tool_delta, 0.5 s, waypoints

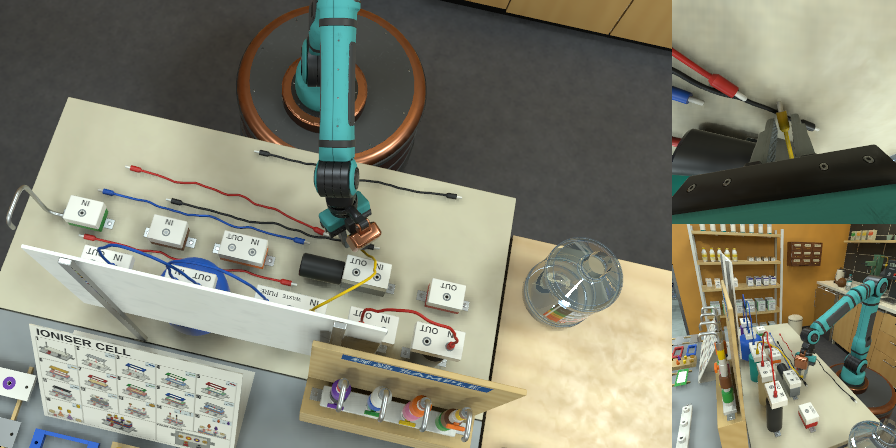R 124 1686 551, 20 93 -31, 84 0 54, 21. Base. Camera 2494, 5 94 33, 100 -5 0

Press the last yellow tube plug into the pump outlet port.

R500501501500500500479 B500500500
